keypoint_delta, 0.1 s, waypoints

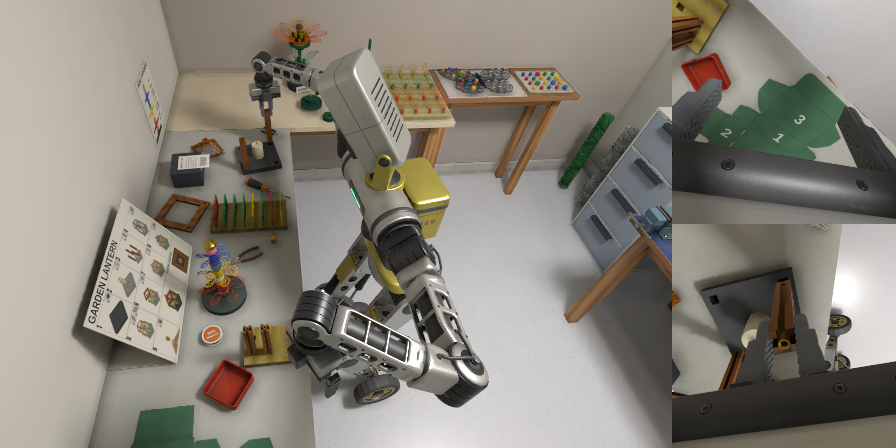R -225 948 1390, 1 100 0, 95 0 33, 20. L -5 784 309, -1 100 0, 59 0 -81, 110. Base. Camera 1925, 4 76 65, 100 -5 0

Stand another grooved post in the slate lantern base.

R499509501508500504490500498
